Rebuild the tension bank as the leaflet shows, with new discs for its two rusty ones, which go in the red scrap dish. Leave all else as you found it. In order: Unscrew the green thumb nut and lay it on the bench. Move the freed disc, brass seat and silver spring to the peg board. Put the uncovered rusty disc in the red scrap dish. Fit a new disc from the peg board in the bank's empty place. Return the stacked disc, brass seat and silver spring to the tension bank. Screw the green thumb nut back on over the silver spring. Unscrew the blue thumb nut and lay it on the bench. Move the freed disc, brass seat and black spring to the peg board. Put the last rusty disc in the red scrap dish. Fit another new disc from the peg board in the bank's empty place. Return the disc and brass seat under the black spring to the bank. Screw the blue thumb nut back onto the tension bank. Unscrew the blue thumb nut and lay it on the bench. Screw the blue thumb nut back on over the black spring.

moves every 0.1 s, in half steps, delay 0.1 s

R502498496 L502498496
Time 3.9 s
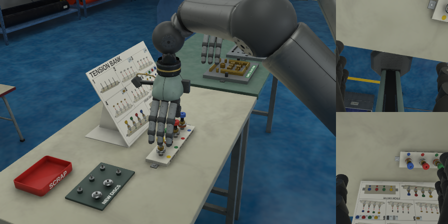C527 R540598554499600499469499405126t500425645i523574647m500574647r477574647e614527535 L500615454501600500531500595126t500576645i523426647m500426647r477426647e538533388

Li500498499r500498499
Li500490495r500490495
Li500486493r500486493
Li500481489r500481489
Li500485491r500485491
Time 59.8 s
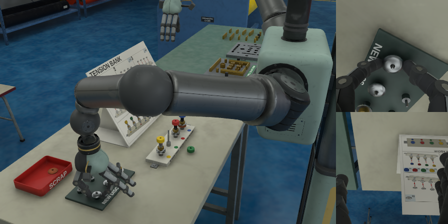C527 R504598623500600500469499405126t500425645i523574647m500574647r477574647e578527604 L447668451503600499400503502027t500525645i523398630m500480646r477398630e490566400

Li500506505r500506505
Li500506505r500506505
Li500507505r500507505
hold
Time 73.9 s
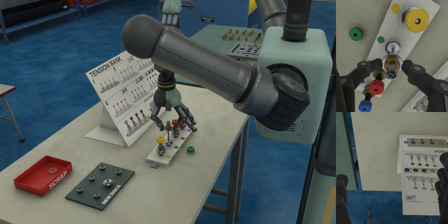C527 R504599623500600499469499405126t500425645i523574647m500574647r477574647e577527604 L499652517503600500400503503025t500523645i523412640m500479646r477413640e486555449

hold
hold
hold
hold
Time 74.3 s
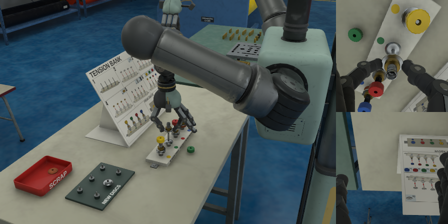C527 R504599623500600499469499405126t500425645i523574647m500574647r477574647e577527604 L499653517503600500400503503025t500523645i523412640m500479646r477413640e486555449

hold
hold
hold
L502508496
L502520496
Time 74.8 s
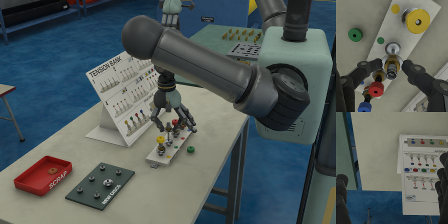C527 R504598623499600499469499405126t500425645i523574647m500574647r477574647e577527604 L499654517503600500400503502025t500523645i523412640m500479646r477413640e486555449

L503530497
L501534498
L502530496
L503522497t500496499i500495496m500504499
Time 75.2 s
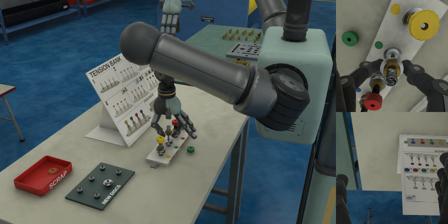C527 R504599623500600499469499405126t500425645i523574647m500574647r477574647e577527604 L499661517503600500400503502017t500519644i523412640m500485645r477413640e484560450

L503514497500498500500t500497499m500503499
L501508498500496500500i500496497m500502500
L501504498500500500500t500499500i500499499m500499500
Lt500501500i500500501m500498500
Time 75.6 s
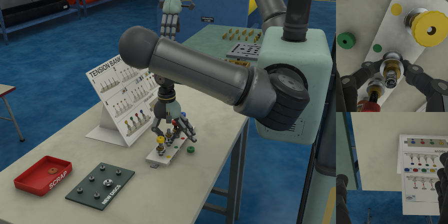C527 R504598623499600499469499405126t500425645i523574647m500574647r477574647e578527604 L499663517504600500400504501014t500518644i523412641m500486645r477413640e484561451

L503500497500502500500t500502500i500499500
Lt500502500m500497500
Lt500502500i500500501
Lt500504500m500496500
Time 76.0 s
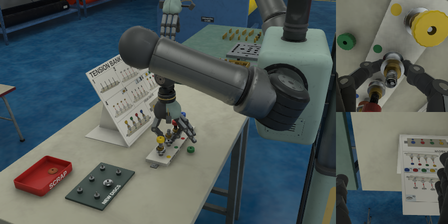C527 R504599623500600499469499405126t500425645i523574647m500574647r477574647e577527604 L499663517504600500400504502019t500521644i523412640m500483645r477413640e484561451

Lt500508500i500495497m500493501r500495497
Lt500509500i500493495m500493501r500490493
Lt500508500i500488491m500494501r500489492
L501494498t500503500i500491493m500496501r500491493
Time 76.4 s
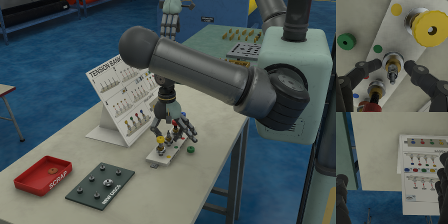C527 R504599623500600499469499405126t500425645i523574647m500574647r477574647e577527604 L499663517504600500400504502035t500529644i523406637m500476646r477405635e484561451

L501478498t500500501i500493494r500494495e505482498
L501460498t500498501i500495496r500496497
L502440496t500498500
L504434495500498500500i500497498m500501500
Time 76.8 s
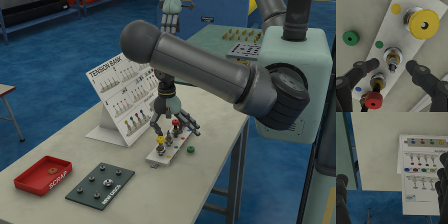C527 R504599623500600499469499405126t500425645i523574647m500574647r477574647e578527604 L499655517504600500400504502037t500529645i523399630m500474646r477398629e486556449

L513446495500492500500t500498500i500499499m500502500
L525464491500480500500t500495499i500502502m500506499r500503503
L547486485500448500500t500499500i500499499m500501500r500500499
L562500482500418500500t500496499i500500499m500505499r500501501e495510496
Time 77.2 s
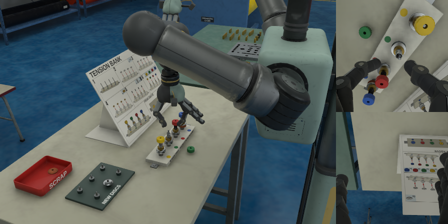C527 R504599623500600499469499405126t500425645i523574647m500574647r477574647e578527604 L503647516503600500401503489031t500526645i523400631m500477646r477399630e487552447

L568510478500406500500t500500501i500498498m500498501r500498498e494514500
L562518480500416500500i500497497e491520505
L543536485501450498500i500497498e488530512
L522552494501484498500t500501500
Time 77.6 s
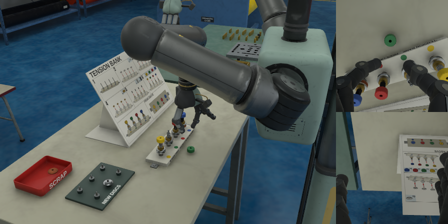C527 R504598623499600499469499405126t500425645i523574647m500574647r477574647e577527604 L516650512502600502425503434031t500526645i523400632m500476647r477399631e486555447

L509556495i500497497
L503544497500500500500i500498498
L502524496
hold
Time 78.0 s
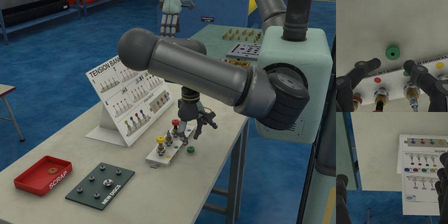C527 R504599623500600499469499405126t500425645i523574647m500574647r477574647e577527604 L518661512503600502428503431033t500526645i523397629m500476647r477399631e483563451

hold
hold
L503516499
L503534499
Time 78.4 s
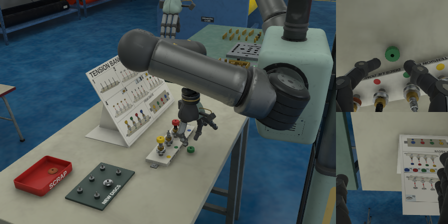C527 R504598623499600499469499405126t500425645i523574647m500574647r477574647e578527604 L518663512503600502428503431033t500527645i523397629m500476647r477399631e483564451

L503538499500498500500
L503532499500496500500t500498500m500502500r500498498
L501518498502498501500t500494500m500506500
L502506496502502501500
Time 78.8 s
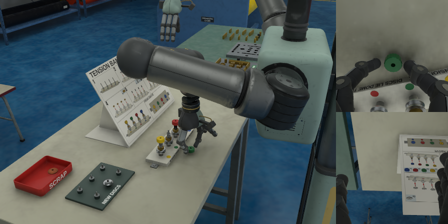C527 R504599623500600499469499405126t500425645i523574647m500574647r477574647e577527604 L518670512503600502429503430029t500525645i523397629m500478647r477400631e482569453

Lt500494500m500506500
L501498498500502500500t500494500m500506500
Lt500498499m500503499
Lt500496498i500504504m500508497r500500499
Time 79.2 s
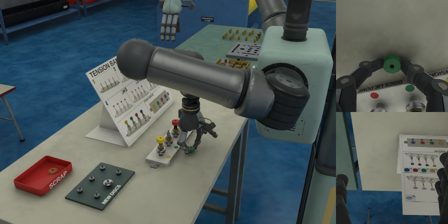C527 R504598623499600499469499405126t500425645i523574647m500574647r477574647e578527604 L518670512503600502428503431022t500521646i523397629m500481648r477400631e482569453

L501494498i500506505r500503502
L502474496t500494498i500506505m500509497r500504503
L502450496i500506505e511462489
L501438498i500506505r500499500
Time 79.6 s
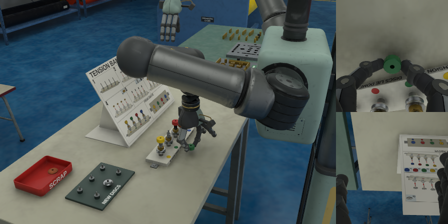C527 R504599623500600499469499405126t500425645i523574647m500574647r477574647e577527604 L518664512503600502428503431021t500521645i523403634m500482647r477408638e483565452

L498434499
L487438501500496500500i500501501r500499499
L476446505500486500500r500501501e517454481
L472460506500454500500r500503502e519456486
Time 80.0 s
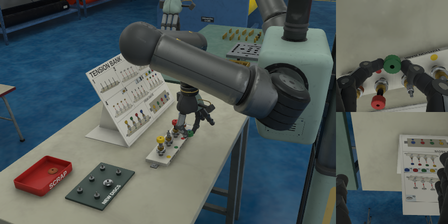C527 R504599623500600499469499405126t500425645i523574647m500574647r477574647e577527604 L515651512502600503431503428020t500521645i523407637m500482647r477406637e486556447

L474474506500424500500e508480490
L472484506500410500500r500501500e499502493
L467488506500406500500r500501500e502492494
L463490506500406500500r500502501e508484497
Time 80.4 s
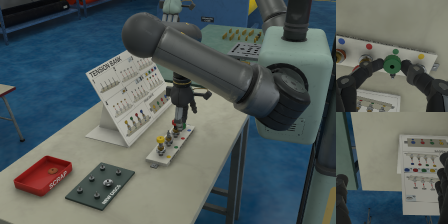C527 R504599623500600499469499405126t500425645i523574647m500574647r477574647e577527604 L508647514501600503488503401020t500521645i523407637m500482647r477410638e487552445

L460490507502408501500r500504502e504492500
L467494506502416501500e497506501
L474500504500428500500
L484512502500460500500
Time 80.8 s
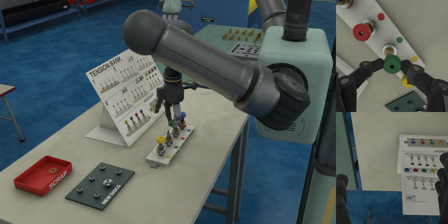C527 R504598623499600499469499405126t500425645i523574647m500574647r477574647e578527604 L501646516499600503549503413020t500521645i523407637m500482647r477413640e487552446

L488522502
L494516500501498503500
L499504497
L502500496500500500500
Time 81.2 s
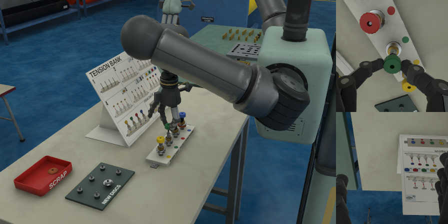C527 R504599623500600499469499405126t500425645i523574647m500574647r477574647e578527604 L499649517498600503555504416020t500521645i523407637m500482647r477414640e486554446

hold
hold
L501500498
L502504496
L503506497
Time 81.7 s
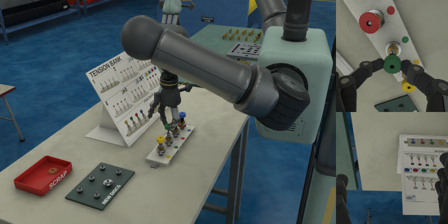C527 R504599623499600499469499405126t500425645i523574647m500574647r477574647e578527604 L499650517498600503555503416020t500521645i523407637m500482647r477414640e486555446

L502508496
hold
hold
hold
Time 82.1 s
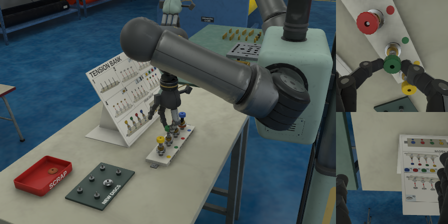C527 R504599623500600499469499405126t500425645i523574647m500574647r477574647e578527604 L499651517498600503555503416020t500521645i523407637m500482647r477414640e486556447

L503504499500546500500
L503508499500592500500e504492502
L501506498500608500500e506484500
L502502496500608500500
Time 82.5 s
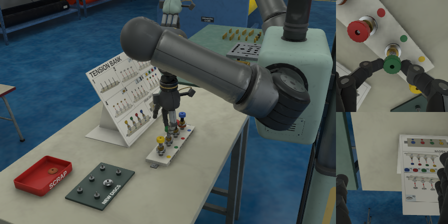C527 R504599623500600499469499405126t500425645i523574647m500574647r477574647e578527604 L499653517500600503513503401020t500520645i523407637m500482647r477414640e486554447

L502500496500608500500
L501500498500608500500e510482506
L501500498500608500500
L501498498500608500500
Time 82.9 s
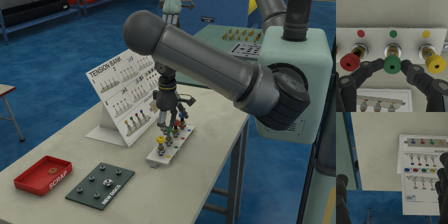C527 R504599623500600499469499405126t500425645i523574647m500574647r477574647e578527604 L499653517502600502436503423020t500520645i523407637m500482647r477414640e488550448

L501500498500608500500e514480514
L501500498500608500500
L501498498500608500500
L501500498500610500500e518476518
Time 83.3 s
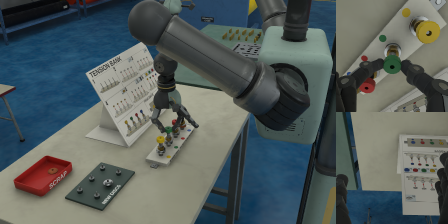C527 R504599623499600499469499405126t500425645i523574647m500574647r477574647e578527604 L499653517504600500400504496020t500520645i523407637m500482647r477414640e491545450

L501500498500608500500
L503500499500610500500
L503500499500610500500
L501498498500608500500e525474519
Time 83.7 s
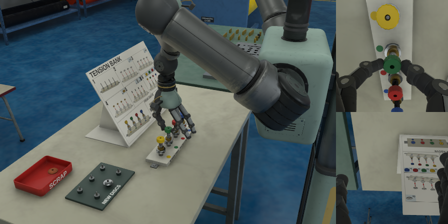C527 R504598623500600499469499405126t500425645i523574647m500574647r477574647e577527604 L499653517503600497430504571020t500520645i523407637m500482647r477414640e496540454

L502500496500608500500
L503500497500610500500
L503500499500608500500e522478516
L501500498500608500500
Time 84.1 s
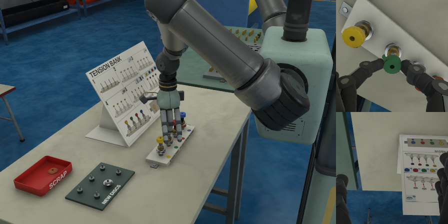C527 R504599623500600499469499405126t500425645i523574647m500574647r477574647e577527604 L499653517500600496494504600020t500520645i523407637m500482647r477414640e500536457

L502498496502608501500
L502498496500610500500e524480510
L502500496500610500500
L503500499500610500500e510490502
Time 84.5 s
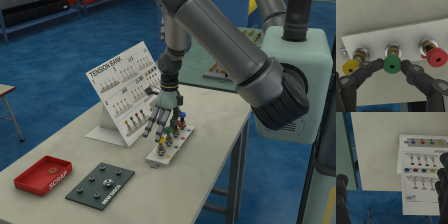C527 R504599623500600499469499405126t500425645i523574647m500574647r477574647e577527604 L499653517497600497576504564020t500520645i523407637m500482647r477414640e507530460

L502500496500610500500e500498496
L502500496500606500500t500497499m500506498
L501500498500582500500t500499500m500502500
L501498498500548500500t500501500m500499500
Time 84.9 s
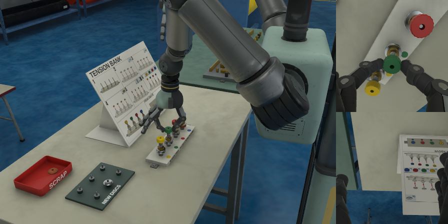C527 R504599623500600499469499405126t500425645i523574647m500574647r477574647e577527604 L499653517496600501599504490021t500520645i523407637m500482647r477414640e508528460

L501498498500482500500
L501500498500418500500t500501500m500499500
L501500498501390498500t500501500e479520498
L501498498502388501500t500503500m500498500
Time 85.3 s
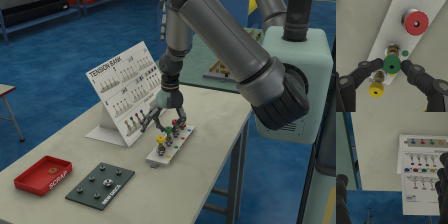C527 R504599623499600499469499405126t500425645i523574647m500574647r477574647e577527604 L499653517497600499598503518025t500522645i523407637m500480647r477414640e506531459

L503498497500388500500t500506500i500497498m500495500r500495497
L503498499500388500500t500504500i500494495r500490494
L501500498500388500500t500502500i500495496m500497500r500488492e476524496
L501500498500386500500i500493494r500490493
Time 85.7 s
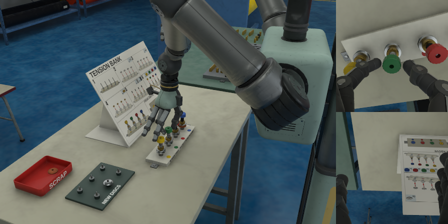C527 R504598623499600499469499405126t500425645i523574647m500574647r477574647e577527604 L499653517498600497551503586033t500526645i523404635m500475647r477407636e500535457

L501498498502386501500i500496497r500494495
L502500496499390502500i500496496r500496497e480524492
L502500496500388500500i500497497
L503498499500388500500
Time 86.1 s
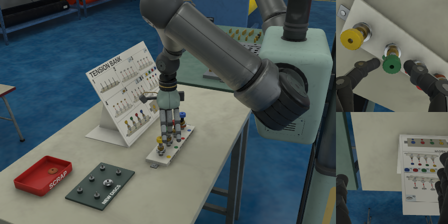C527 R504599623500600499469499405126t500425645i523574647m500574647r477574647e577527604 L499653517501600496468504595033t500526645i523400631m500475647r477399630e495541454

L501498498500390500500r500499499e481524488
L501500498500388500500
L502498496500388500500
L502498496500388500500e482524486
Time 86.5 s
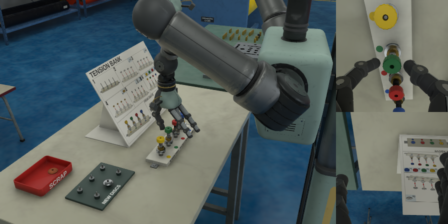C527 R504599623500600499469499405126t500425645i523574647m500574647r477574647e577527604 L499653517503600498412504548033t500526645i523398629m500475647r477398629e492545452

L502500496499388502500
L502500496499388502500
L502500496502386501500e486524488
L503498499502386501500
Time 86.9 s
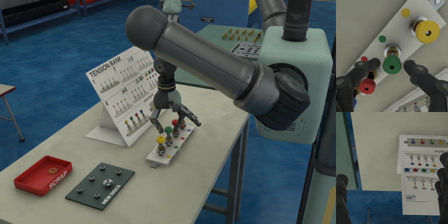C527 R504598623499600499469499405126t500425645i523574647m500574647r477574647e578527604 L499653517503600500406503466033t500526645i523398629m500475647r477397629e488551449

L503498499500388500500
L502498496500390500500e492518494
L501498498502386501500
L503498499502386501500t500498500m500503500
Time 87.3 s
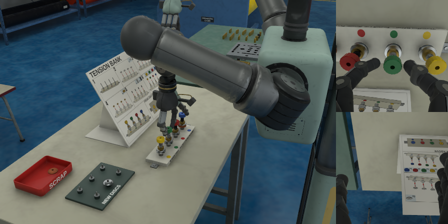C527 R504599623500600499469499405126t500425645i523574647m500574647r477574647e578527604 L499653517501600503465503406033t500526645i523398629m500475647r477397629e486555447

L503500497500390500500t500495500m500507500e493516501
L502500496500396500500t500494500e505490509
L501498498500436500500t500495500m500507499
Lt500495500m500507499e505490504
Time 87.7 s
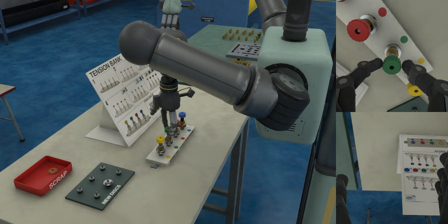C527 R504599623500600500469499405126t500425645i523574647m500574647r477574647e578527604 L499653516499600503546503411025t500523645i523398629m500480647r477397629e485557447

L503500497t500499500m500503499
Lt500496498i500503502m500507497r500503503
Lt500495498i500506505m500508497r500506505
Li500506505m500509497r500506505
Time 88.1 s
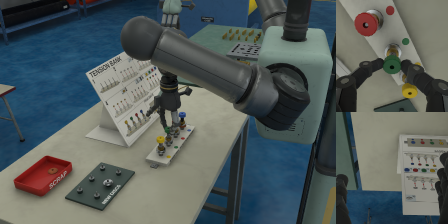C527 R504599623500600499469499405126t500425645i523574647m500574647r477574647e578527604 L499653517498600503554503416021t500521645i523399630m500482647r477398629e486555447

L502498496500526500500i500505504r500506505
L502498496500574500500i500506505r500506505
L502498496500606500500i500507505e507484499
L501498498500618500500i500506504r500501501
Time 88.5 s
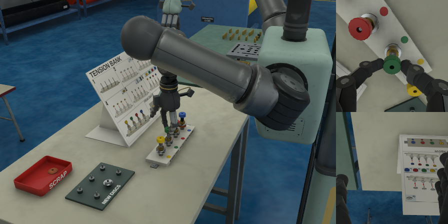C527 R504599623500600499469499405126t500425645i523574647m500574647r477574647e578527604 L499653517499600503531503405020t500520645i523405636m500482647r477405636e486555447

L501498498500620500500e511480505
L501498498500616500500i500503502
L501498498500620500500e513478510
L501498498500618500500
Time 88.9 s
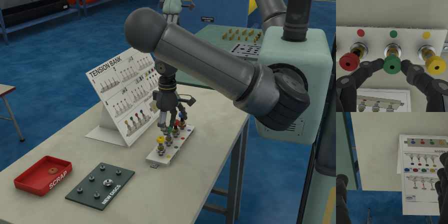C527 R504599623500600499469499405126t500425645i523574647m500574647r477574647e578527604 L499653517502600502445503416020t500520645i523411640m500482647r477406637e488550448

L501498498500618500500
L501498498500618500500e516476518
L501500498500616500500
L501498498500618500500
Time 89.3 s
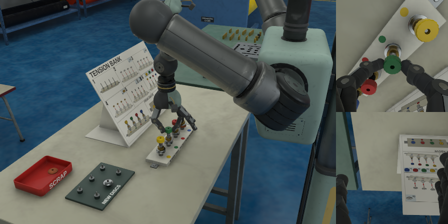C527 R504598623500600500469499405126t500425645i523574647m500574647r477574647e578527604 L499653517503600500400503502020t500521645i523413641m500482647r477406637e493544452

L501498498500618500500e524474521
L501498498500616500500
L503498499500620500500
L503498499500620500500e526474522
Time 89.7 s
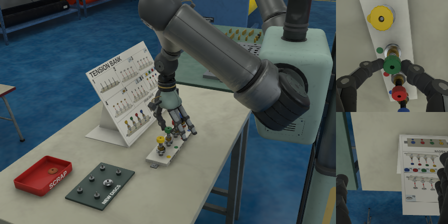C527 R504599623500600499469499405126t500425645i523574647m500574647r477574647e577527604 L499653517502600497430504572020t500521645i523413641m500482647r477406637e497539455

L503498499500618500500
L503498499500620500500
L501498498500618500500e526478515
L503498497500618500500
